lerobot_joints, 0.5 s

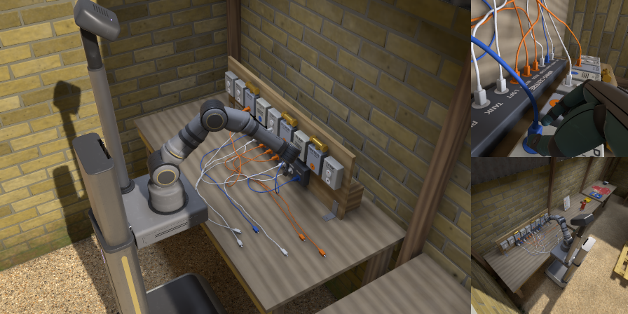R joints 12 38 -13 92 -103 -65 -3, 588 -43 187, 73 12 -67, -16 99 0, 9, tips 16 24 104, 13 54 106, 5 37 53. Torso joints 584. Base. Camera -302 -1164 1318, 38 68 -63, 87 -50 -1
{"j1.pos": 12.4, "j2.pos": 38.1, "j3.pos": -12.6, "j4.pos": 91.9, "j5.pos": -102.8, "j6.pos": -65.5, "j7.pos": -3.4, "grip.pos": 11, "thumb_x.pos": 16.0, "thumb_y.pos": 24.5, "thumb_z.pos": 104.3, "index_x.pos": 13.2, "index_y.pos": 54.2, "index_z.pos": 105.7, "middle_x.pos": 5.5, "middle_y.pos": 37.3, "middle_z.pos": 53.3, "t1.pos": 584.5, "forward.pos": 0.0, "left.pos": 0.0, "turn_left.pos": 0.0}

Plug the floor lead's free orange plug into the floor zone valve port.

{"j1.pos": 14.3, "j2.pos": 18.9, "j3.pos": -16.9, "j4.pos": 115.5, "j5.pos": -100.4, "j6.pos": -60.3, "j7.pos": -7.1, "grip.pos": 41, "thumb_x.pos": 13.2, "thumb_y.pos": 7.9, "thumb_z.pos": 104.4, "index_x.pos": 12.8, "index_y.pos": 71.2, "index_z.pos": 105.4, "middle_x.pos": 5.5, "middle_y.pos": 37.1, "middle_z.pos": 61.8, "t1.pos": 584.5, "forward.pos": -0.1, "left.pos": 0.0, "turn_left.pos": 0.0}
